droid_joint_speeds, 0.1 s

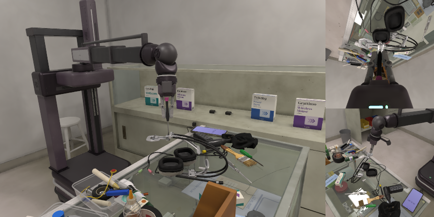R joints 16 252 248 -7 -80 36, 1016 -305 190, 13 -17 -98, 78 62 0, 10. Torso joints 630. Camera 1438 -846 396, -61 75 -26, 78 63 -3

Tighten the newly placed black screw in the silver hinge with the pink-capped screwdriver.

[0.00, 0.003, 0.004, 0.02, -0.03, 1.82, 1.00, 0.000]
